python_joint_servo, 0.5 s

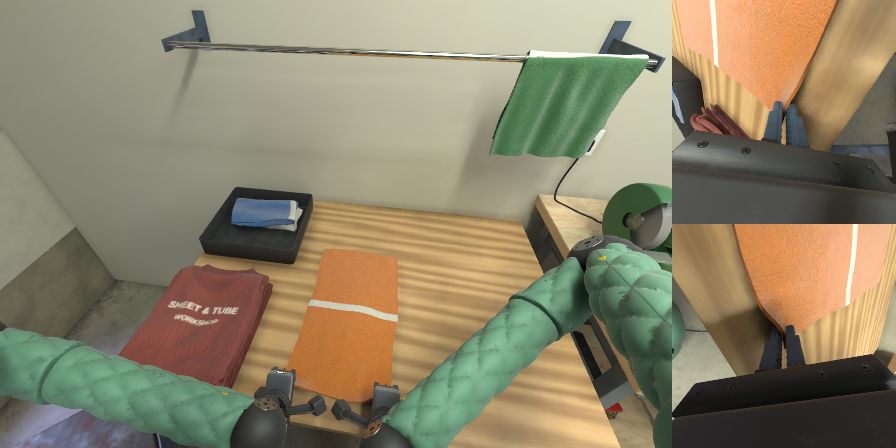R joints 67 30 -130 140 7 -105 42, 395 -98 805, 63 -10 -77, 76 -11 64, 8. L joints 51 46 -110 140 -5 -88 7, 425 105 805, 64 -9 -77, -76 11 -64, 7. Torso joints 765. Base. Head 0 41. Camera 145 1 1532, 75 0 -66, 0 -100 0
right.servo_j([1.173, 0.528, -2.269, 2.443, 0.121, -1.832, 0.724])
right.gripper.move(0.008)
left.servo_j([0.888, 0.806, -1.924, 2.444, -0.091, -1.537, 0.126])
left.gripper.move(0.007)
torso.move(0.765)
base.move(0.000, 0.000, 0.000)
head.move(0.002, 0.716)

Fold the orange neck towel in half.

right.servo_j([1.153, 0.507, -2.279, 2.465, 0.113, -1.878, 0.743])
right.gripper.move(0.021)
left.servo_j([0.870, 0.811, -1.939, 2.474, -0.119, -1.564, 0.132])
left.gripper.move(0.022)
torso.move(0.766)
head.move(0.005, 0.717)
